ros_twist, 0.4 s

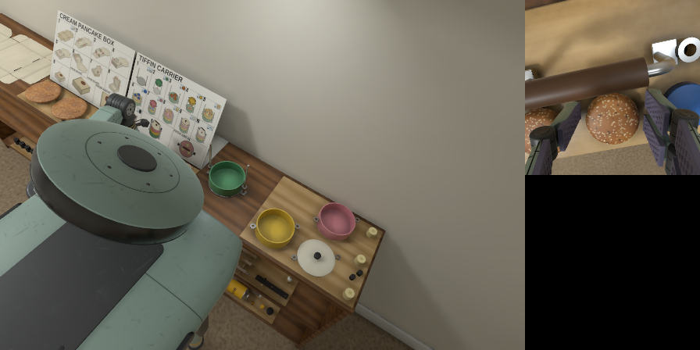R 469 455 25, 0 0 -100, -20 -98 0, 62. Base. Camera -34 -275 1037, 57 21 -79, 52 -84 15

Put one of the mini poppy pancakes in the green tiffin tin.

twist: {linear: {x: 0.000, y: 0.000, z: 0.000}, angular: {x: 0.01, y: -0.01, z: 0.00}}
gripper: {position: 0.043}
cmd_vel: {linear: {x: 0.000, y: 0.000}, angular: {z: 0.000}}
